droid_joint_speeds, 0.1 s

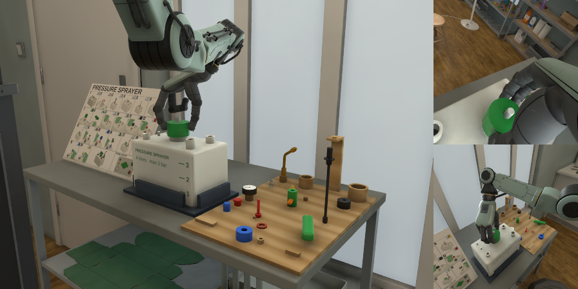R joints -73 31 69 38 -111 -87, 125 518 194, -2 -16 -99, -99 12 0, 53, tips 19 21 149, 31 92 150, 8 94 150, -14 49 78. Torso joints 813. Base. Camera 301 -458 385, -7 97 -24, 100 7 -1

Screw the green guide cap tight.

[0.12, -0.35, 0.58, 0.11, 0.37, 0.90, 0.68, 0.001, 0.016, -0.001, 0.001, -0.010, -0.002, -0.003, -0.010, -0.002, 0.000, 0.000, -0.010, 0.000, 0.000, 0.000, 0.00]
